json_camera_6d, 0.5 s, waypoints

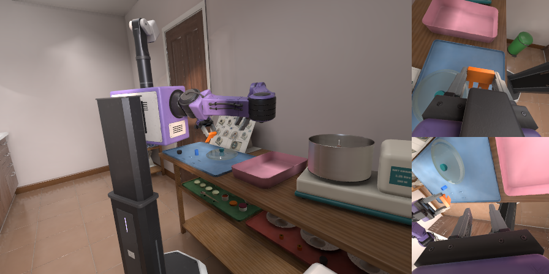R 184 -62 1119, -36 81 47, 42 59 -69, 40. L 36 -22 1319, 46 77 -44, -82 17 -55, 57. Base. Camera 463, -7 -97 -22
{"right": {"position": [0.184, -0.062, 1.119], "rotation": [0.833, 0.048, 0.551, 0.421, 0.590, -0.688], "gripper": 0.040}, "left": {"position": [0.036, -0.022, 1.319], "rotation": [0.347, -0.611, -0.711, -0.819, 0.173, -0.548], "gripper": 0.057}, "base": [0.000, 0.000, 0.000]}

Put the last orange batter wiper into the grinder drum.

{"right": {"position": [0.108, -0.074, 1.210], "rotation": [0.857, 0.112, 0.504, 0.285, 0.712, -0.642], "gripper": 0.040}, "left": {"position": [0.083, -0.036, 1.256], "rotation": [0.114, -0.691, -0.713, -0.951, 0.133, -0.280], "gripper": 0.047}, "base": [0.000, 0.000, 0.000]}
